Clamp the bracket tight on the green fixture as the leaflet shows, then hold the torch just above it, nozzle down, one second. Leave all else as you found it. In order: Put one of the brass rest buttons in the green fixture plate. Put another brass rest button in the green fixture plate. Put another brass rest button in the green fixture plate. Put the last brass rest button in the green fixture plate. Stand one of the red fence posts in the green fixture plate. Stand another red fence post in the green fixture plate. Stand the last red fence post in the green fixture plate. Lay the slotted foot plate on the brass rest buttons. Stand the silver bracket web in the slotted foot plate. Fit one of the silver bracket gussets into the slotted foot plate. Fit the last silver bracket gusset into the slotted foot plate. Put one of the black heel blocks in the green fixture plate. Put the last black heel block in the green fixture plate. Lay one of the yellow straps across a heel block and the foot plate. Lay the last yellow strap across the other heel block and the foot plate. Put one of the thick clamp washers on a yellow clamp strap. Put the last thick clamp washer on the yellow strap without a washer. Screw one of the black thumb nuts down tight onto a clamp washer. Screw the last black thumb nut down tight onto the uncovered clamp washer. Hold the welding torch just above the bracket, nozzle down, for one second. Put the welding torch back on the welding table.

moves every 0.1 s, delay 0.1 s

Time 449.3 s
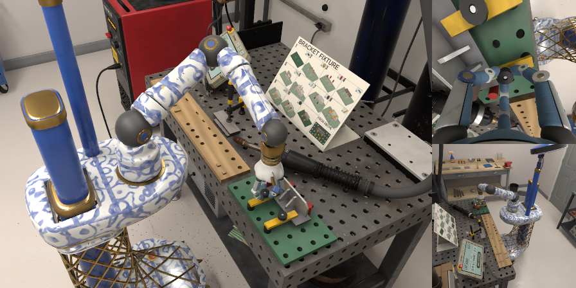C542 R537741457499600501407499538023t500483646i518511646m482511647e494649518

R499499498500484500500t500498499i502500500m501501499
R499500498500476501500t500498500i502501500m501501499
R499500498500462500500t500493500i506503500m498503499
R499500499500448500500t500491501i506503500m496503499e496486490
R499500500500441500500t500492501m496503499
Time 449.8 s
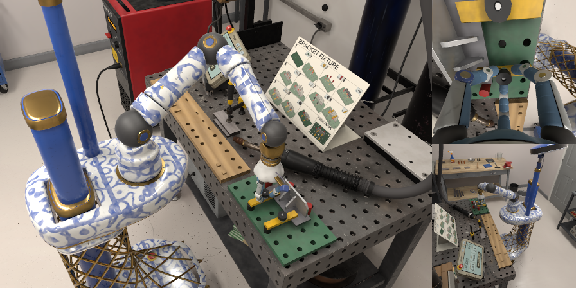C542 R537741456500600500400500500032t500479646i521512647m477513647e493645515

R500500501500440500500m498501500
R500499500500440500500t500498500
R500499500500440500500e495484485
R500500500500440500500t500499500
R500500501500439500500
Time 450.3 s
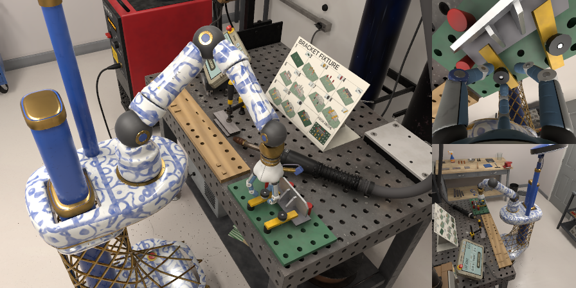C542 R537741456500600500452500412043t500471646i525514647m474515647e491636507

R500500500500440500500
R500499500500440500500
R500499500500440501500
R500499500500440501500e496489482
R500500500501439500500
